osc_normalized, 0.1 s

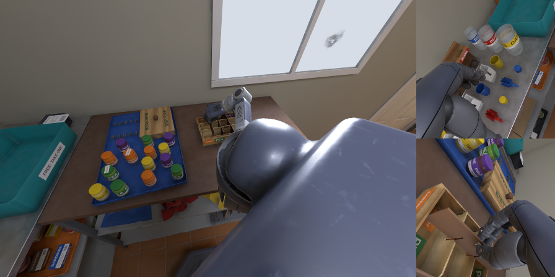R 432 -617 101, 36 -25 -90, 69 72 8, 0, tips 15 41 124, 23 53 125, 7 54 125, -10 43 56, -22 41 51. L 429 355 346, 0 0 -100, -99 -15 0, 96, tips 15 12 123, 21 -106 124, 4 -106 125, -13 -107 122, -28 -104 102. Base. Head -56 47. Camera 77 -66 662, 38 -56 -73, -83 -56 0

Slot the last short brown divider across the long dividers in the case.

[0.004, -0.005, -0.019, 0.023, 0.020, -0.001, 1.00, 0.000, 0.000, 0.000, 0.000, 0.000, 0.000, 0.000, 0.000, 0.000, 0.000, 0.000, 0.000, 0.000, 0.000, 0.000, 0.000, 0.000, 0.000, 0.000, 0.000, 0.000, -1.00, 0.000, 0.000, 0.000, 0.000, 0.000, 0.000, 0.000, 0.000, 0.000, 0.000, 0.000, 0.000, 0.000, 0.000, 0.000, 0.000, 0.000, 0.000, 0.000, 0.000]
